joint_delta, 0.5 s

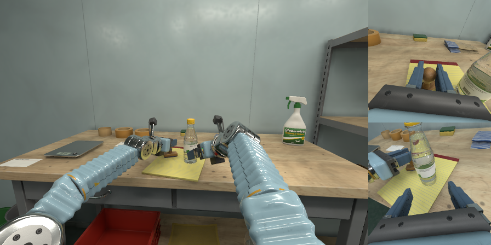R joints -72 41 -81 70 56 48 139, 647 -4 972, 77 41 -50, 47 -88 0, 84. L joints 5 31 31 62 138 -20 7, 770 132 975, 93 -32 -21, -32 -95 -1, 30. Torso joints 248. Camera 66 9 1207, 98 9 -20, 9 -100 0

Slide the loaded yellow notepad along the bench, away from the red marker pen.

L501500500501500501500526
